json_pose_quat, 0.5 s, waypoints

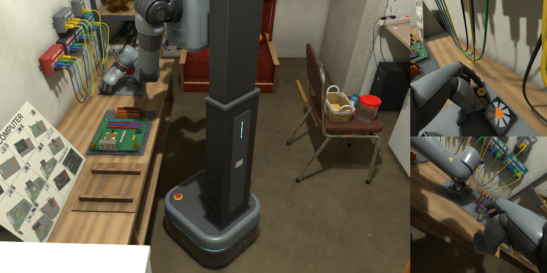R 449 -149 153, 0 0 -100, 73 69 0, 16, tips 17 24 108, 26 69 109, 6 44 75, -13 40 66. L 555 221 22, 48 13 -87, 40 -91 9, 17, tips 17 -23 124, 26 -69 125, 6 -44 75, -13 -40 67. Base. Camera -920 917 872, 58 -55 -60, -69 -73 0
{"right": {"position": [0.449, -0.149, 0.153], "rotation": [0.001, 0.395, 0.919, 0.001], "gripper": 0.016, "thumb": [0.017, 0.024, 0.108], "index": [0.026, 0.069, 0.109], "middle": [0.006, 0.044, 0.075], "ring": [-0.013, 0.040, 0.066]}, "left": {"position": [0.555, 0.221, 0.022], "rotation": [0.010, -0.943, -0.212, -0.257], "gripper": 0.017, "thumb": [0.017, -0.023, 0.124], "index": [0.026, -0.069, 0.125], "middle": [0.006, -0.044, 0.075], "ring": [-0.013, -0.040, 0.067]}, "base": [0.000, 0.000, 0.000]}

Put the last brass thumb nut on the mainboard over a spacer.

{"right": {"position": [0.449, -0.149, 0.154], "rotation": [0.002, 0.395, 0.919, 0.001], "thumb": [0.017, 0.023, 0.107], "middle": [0.006, 0.044, 0.074], "ring": [-0.013, 0.041, 0.066]}, "left": {"gripper": 0.004, "thumb": [0.017, -0.032, 0.124], "index": [0.025, -0.060, 0.125]}}
